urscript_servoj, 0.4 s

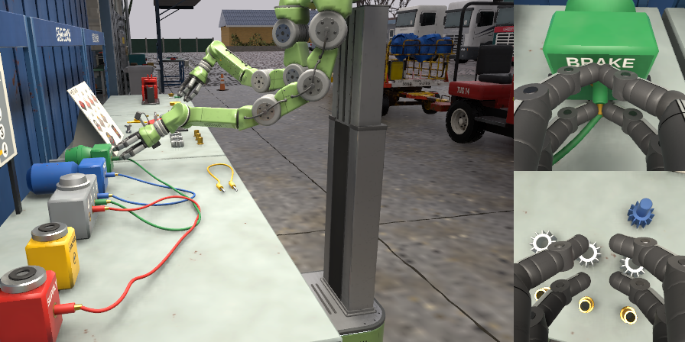R joints 51 -15 84 50 78 -122 79, 495 -480 199, 62 16 -77, 25 -97 0, 16, tips 18 -16 147, 18 16 146, -18 16 147, -18 -16 147. L joints -26 13 35 43 -26 -44 145, 750 -18 67, 88 0 -47, 0 -100 -1, 0, tips 18 5 145, 18 -5 147, -18 -8 146, -18 10 146. Torso joints 737. Base. Camera 603 1525 427, -21 -94 -28, -98 22 -1
servoj([0.8963, -0.2606, 1.4698, 0.8760, 1.3640, -2.1251, 1.3705]) # right
rq_move(223) # right
set_thumb([0.018, -0.016, 0.147]) # right
set_index([0.018, 0.016, 0.146]) # right
set_middle([-0.018, 0.016, 0.147]) # right
set_ring([-0.018, -0.016, 0.147]) # right
servoj([-0.4465, 0.2356, 0.6084, 0.7521, -0.4591, -0.7756, 2.5348]) # left
rq_move(255) # left
set_thumb([0.018, 0.005, 0.145]) # left
set_index([0.018, -0.005, 0.147]) # left
set_middle([-0.018, -0.008, 0.146]) # left
set_ring([-0.018, 0.010, 0.146]) # left
set_torso([0.737])
set_base([0.000, 0.000, 0.0000])

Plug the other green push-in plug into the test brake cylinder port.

rq_move(224) # right
set_middle([-0.018, 0.017, 0.147]) # right
servoj([-0.4462, 0.2361, 0.6069, 0.7527, -0.4625, -0.7728, 2.5373]) # left
rq_move(222) # left
set_thumb([0.018, 0.016, 0.147]) # left
set_index([0.018, -0.016, 0.147]) # left
set_middle([-0.018, -0.016, 0.146]) # left
set_ring([-0.018, 0.017, 0.147]) # left
set_base([0.000, 0.000, -0.0001])
